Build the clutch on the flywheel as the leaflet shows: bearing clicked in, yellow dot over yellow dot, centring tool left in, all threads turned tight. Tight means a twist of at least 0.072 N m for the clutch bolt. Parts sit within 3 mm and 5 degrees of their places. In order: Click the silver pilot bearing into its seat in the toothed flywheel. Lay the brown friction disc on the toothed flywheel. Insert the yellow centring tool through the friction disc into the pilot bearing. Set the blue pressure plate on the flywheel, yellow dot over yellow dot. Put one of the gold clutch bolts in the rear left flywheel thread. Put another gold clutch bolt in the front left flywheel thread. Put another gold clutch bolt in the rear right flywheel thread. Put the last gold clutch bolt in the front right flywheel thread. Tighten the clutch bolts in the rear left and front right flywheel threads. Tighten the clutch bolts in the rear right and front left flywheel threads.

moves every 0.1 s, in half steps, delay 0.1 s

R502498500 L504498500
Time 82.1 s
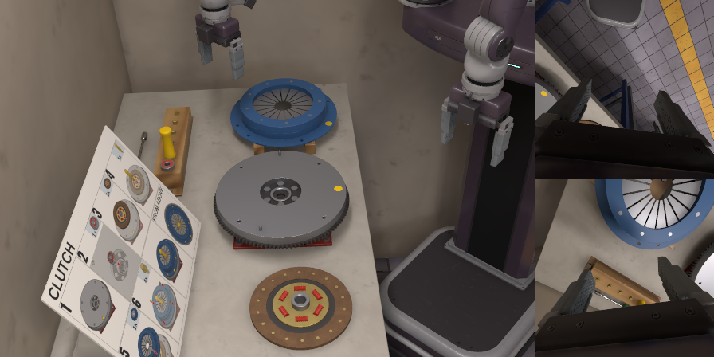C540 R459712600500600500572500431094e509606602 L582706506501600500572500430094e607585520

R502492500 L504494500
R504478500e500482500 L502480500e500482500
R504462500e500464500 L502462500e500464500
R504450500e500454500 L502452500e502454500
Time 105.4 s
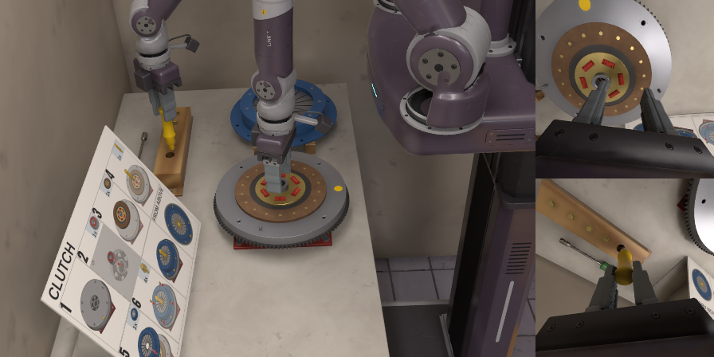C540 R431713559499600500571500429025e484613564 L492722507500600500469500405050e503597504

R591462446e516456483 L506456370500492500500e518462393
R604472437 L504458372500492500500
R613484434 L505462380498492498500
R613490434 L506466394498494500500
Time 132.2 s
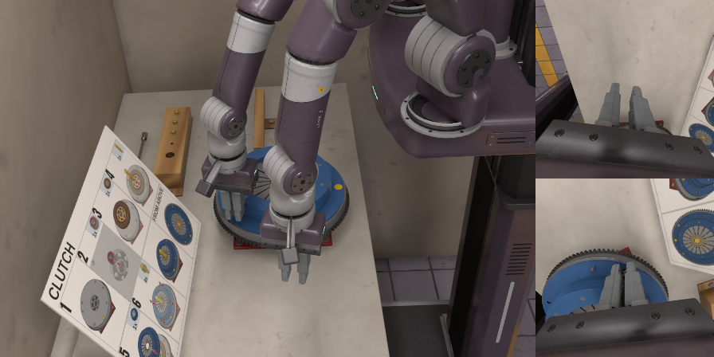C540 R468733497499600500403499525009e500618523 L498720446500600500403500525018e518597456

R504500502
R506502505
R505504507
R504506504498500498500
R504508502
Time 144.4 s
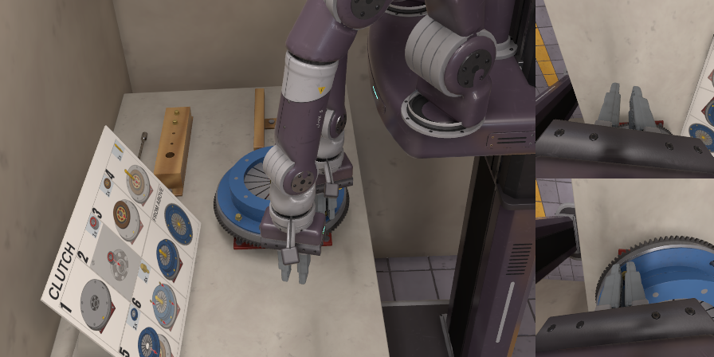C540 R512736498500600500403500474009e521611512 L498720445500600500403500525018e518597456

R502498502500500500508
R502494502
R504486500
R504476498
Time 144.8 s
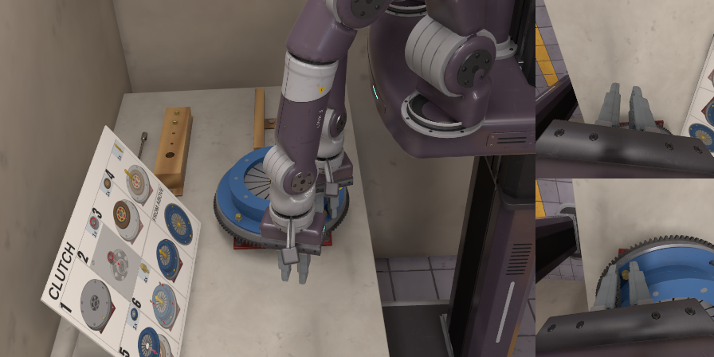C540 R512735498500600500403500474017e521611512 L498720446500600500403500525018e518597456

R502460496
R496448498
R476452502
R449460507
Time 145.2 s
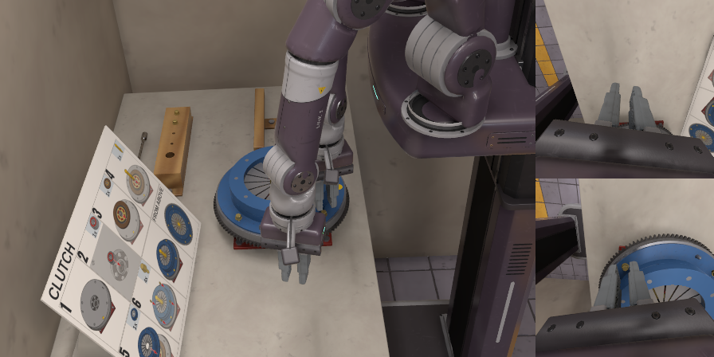C540 R511726497500600500403500474017e523604514 L498720445500600500403500525018e518597456

R420474513
R398488519
R391498532
R393500544
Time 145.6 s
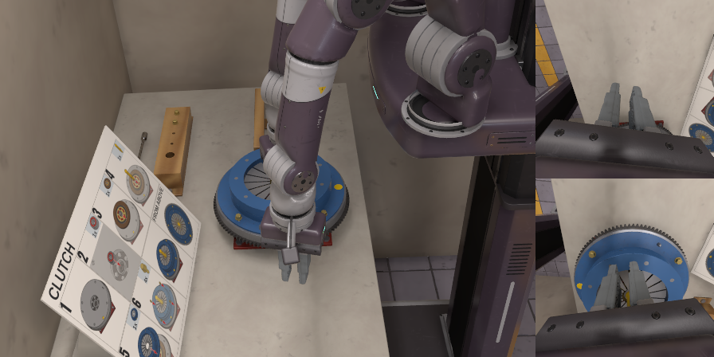C540 R492722500501600500403501474017e514601521 L498720446500600500403500525018e518597456

R400498559500498502500
R407498574500494502507
R418502585500484502500
R429504590500468502500
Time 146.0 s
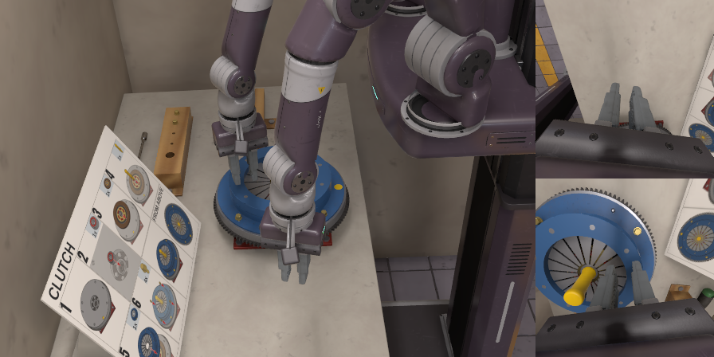C540 R469722517501600499405501468024e499604535 L498720446500600500403500525018e518597456

R442506589500448502500
R450506590502432502500
R453508590502422502500
R457508590500414502500
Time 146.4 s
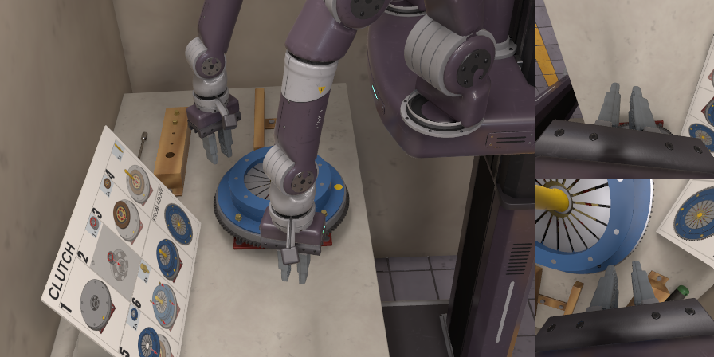C540 R459723534500600500425500434024e493606545 L497720446500600500403500525018e518597456

R459510591500412502500
R458510588502412502500
R458510588502412500500
R458508588500412500500
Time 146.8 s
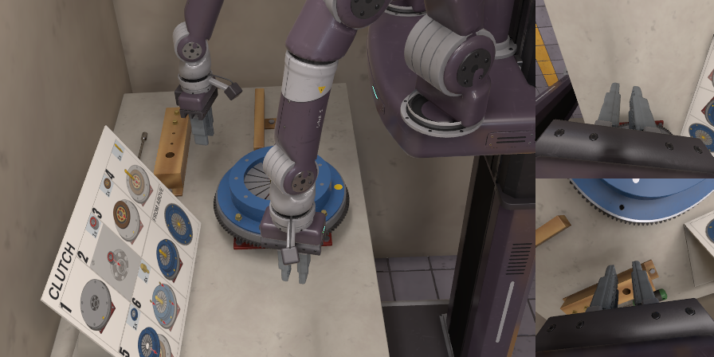C540 R449725553500600500480500402024e488609558 L498720446500600500403500525018e518597456

R460508589500412502500
R460508589502412502500
R458510588502412502500
R458510586500414502500
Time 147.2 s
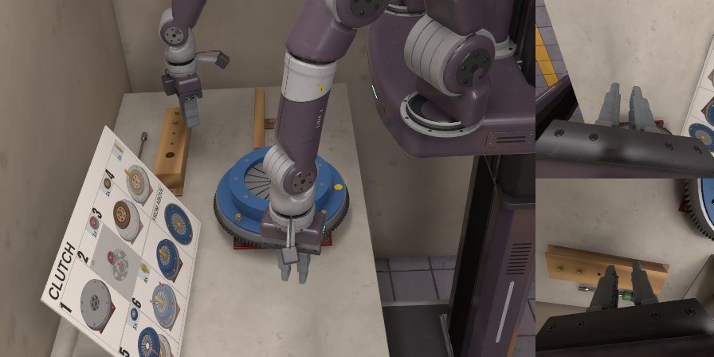C540 R440727572500600500544500410024e484614570 L498720446500600500403500525018e518597456

R460516581500424502500
R463520571502438502500
R471526556502458502500
R476528540502476500500
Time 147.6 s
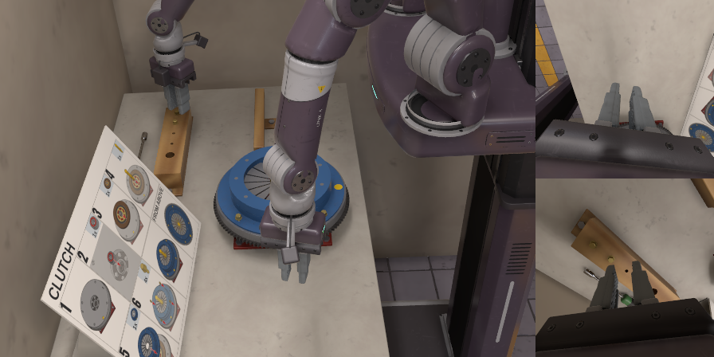C540 R432731589500600499583500444024e482623581 L497720446500600500403500525018e518597456

R486522523502488500500
R493514511
R498508504
hold
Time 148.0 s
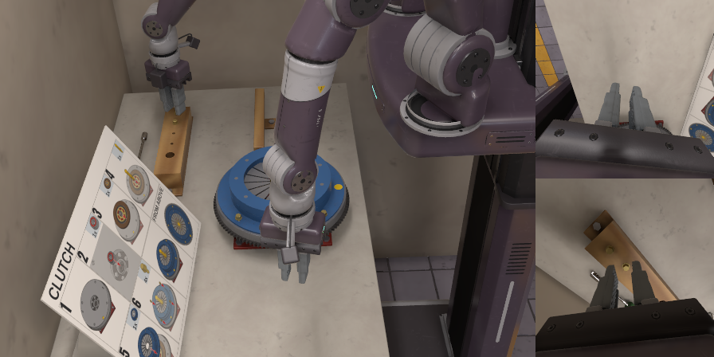C540 R429735594500600500587500450024e481632585 L497720446500600500403500525018e518597456

hold
hold
R502506498
R502514498
R502522498500502502500
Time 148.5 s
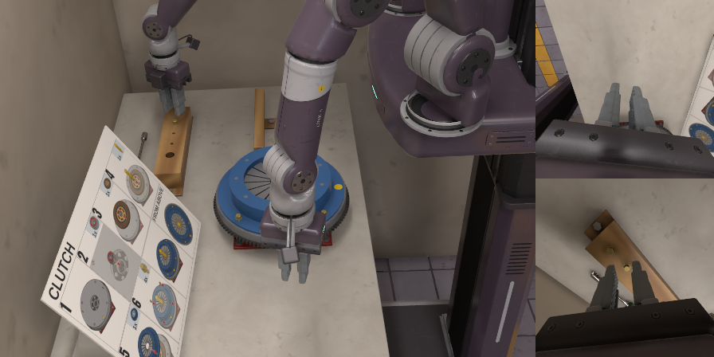C540 R429737593500600500587500450024e481634584 L498720446500600500403500525018e518597456

R502526500
R504522500
R502512500
hold
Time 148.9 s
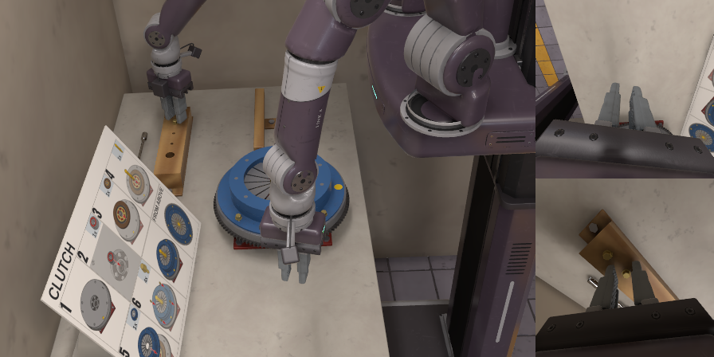C540 R429741593500600500586500450024e481638584 L497720446500600500403500525018e518597456

hold
R504498500500500500476
hold
R502498500
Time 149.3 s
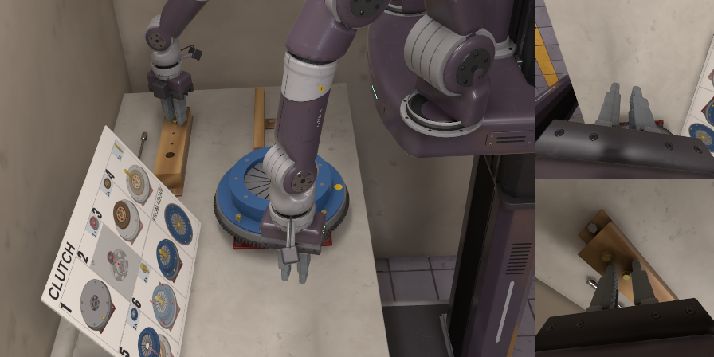C540 R429742593499600500586500450022e481638584 L498720446500600500403500525018e518597456

hold
hold
hold
R502492500
R502484500
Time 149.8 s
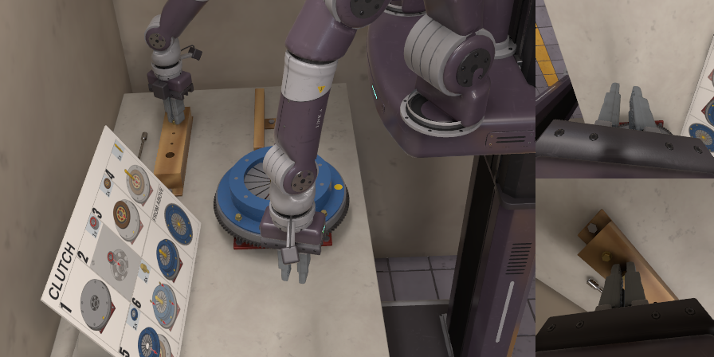C540 R429742593500600500586500450009e481638584 L498720446500600500403500525018e518597456

R504472496
R509462493
R518452482500496500500
R531448467500490500500
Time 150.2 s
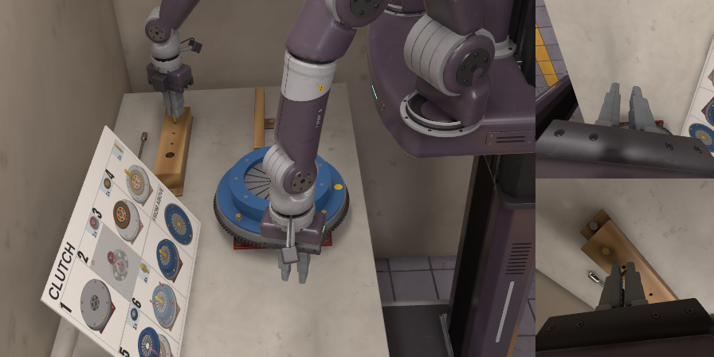C540 R430736592499600500586501450009e481632584 L497720446500600500403500525018e518597456

R547452448500478498500
R561462429498468498500
R572472416498460498500
R579478409500452498500
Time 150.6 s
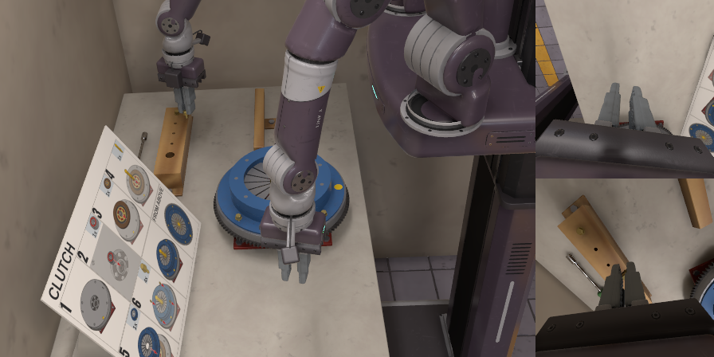C540 R440727579499600500594501466009e484616578 L498720446500600500403500525018e518597456

R581480405500448498500
R581482407498448498500
R576488413498452498500
R570496420498456498500
